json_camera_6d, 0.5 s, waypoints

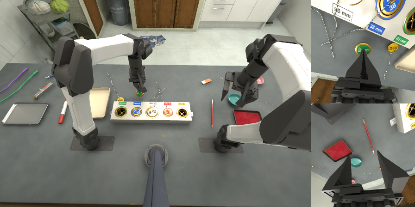R 328 -7 569, -1 50 87, -93 -33 18, 75. L -84 -67 692, -1 52 86, -99 14 -10, 2. Camera 629, 0 -51 -86
{"right": {"position": [0.328, -0.007, 0.569], "rotation": [-0.373, 0.803, -0.464, -0.928, -0.328, 0.179], "gripper": 0.075}, "left": {"position": [-0.084, -0.067, 0.692], "rotation": [0.171, 0.845, -0.507, -0.985, 0.139, -0.101], "gripper": 0.002}}

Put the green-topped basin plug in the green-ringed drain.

{"right": {"position": [0.328, -0.007, 0.569], "rotation": [-0.375, 0.802, -0.464, -0.927, -0.330, 0.180], "gripper": 0.075}, "left": {"position": [-0.150, -0.013, 0.644], "rotation": [-0.002, 0.859, -0.512, -1.000, -0.008, -0.009], "gripper": 0.000}}
